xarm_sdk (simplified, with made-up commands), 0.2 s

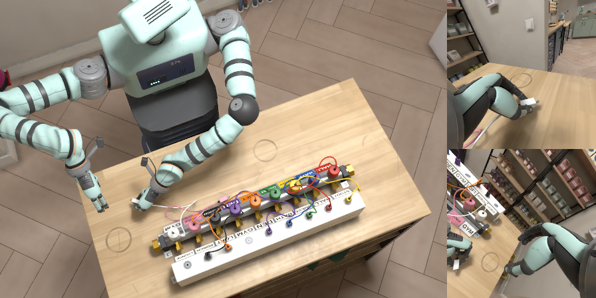R 442 -311 275, 0 0 -100, 100 0 0, 53, tips 13 6 104, 20 72 105, 6 72 105. L 414 -244 46, -33 -45 -83, -79 61 -2, 3, tips 12 -26 104, 14 -46 105, 6 -36 55. Base. Camera 974 -88 1572, -38 11 -92, 37 93 -4
right.set_servo_cartesian([441.9, -310.9, 275.2, -180.0, -0.3, 90.1])
right.set_gripper_position(556)
right.move_thumb(13.2, 6.5, 104.4)
right.move_index(19.6, 71.8, 105.4)
right.move_middle(5.5, 71.8, 104.9)
left.set_servo_cartesian([414.5, -243.7, 45.8, -178.6, -33.9, -128.7])
left.set_gripper_position(29)
left.move_thumb(12.2, -25.9, 104.3)
left.move_index(14.1, -46.1, 105.4)
left.move_middle(5.7, -36.4, 54.5)
base.move(0.0, 0.0, 0.0)

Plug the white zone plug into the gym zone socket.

right.set_servo_cartesian([441.9, -310.7, 275.2, -180.0, -0.3, 90.1])
right.set_gripper_position(560)
right.move_thumb(13.0, 6.3, 104.4)
right.move_index(19.6, 71.9, 105.4)
left.set_servo_cartesian([395.2, -217.4, 68.8, -178.5, -23.9, -136.1])
left.set_gripper_position(0)
left.move_thumb(14.7, -45.2, 97.4)
left.move_index(17.0, -28.2, 97.0)
left.move_middle(5.7, -36.8, 53.5)
base.move(0.0, 0.1, 0.0)
